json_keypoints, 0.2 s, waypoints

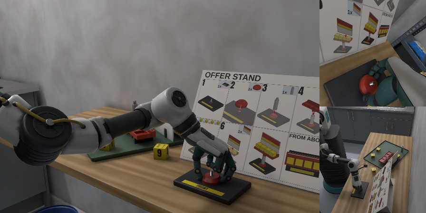R 424 -683 31, -1 0 -100, 25 -97 0, 44, tips 15 14 124, 24 74 125, 6 73 125, -10 43 56, -22 42 51. Base. Camera -340 -914 424, 87 43 -25, 43 -90 -4
{"arm": {"points": [424.6, -682.7, 151.1, 415.7, -651.4, 31.2, 431.8, -713.7, 31.0], "thumb": [14.7, 14.2, 124.5], "index": [23.8, 74.1, 125.5], "middle": [5.9, 73.1, 125.0], "ring": [-10.2, 42.9, 56.1], "little": [-21.9, 41.8, 50.9]}, "base": [0.0, 0.0, 0.000]}

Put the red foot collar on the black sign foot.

{"arm": {"points": [424.7, -683.5, 150.3, 417.2, -659.1, 30.5, 429.6, -707.2, 30.2], "thumb": [14.6, 17.2, 124.0], "index": [23.8, 72.1, 124.9], "middle": [5.9, 71.1, 124.4], "ring": [-10.6, 42.4, 55.9], "little": [-21.4, 41.4, 51.0]}}
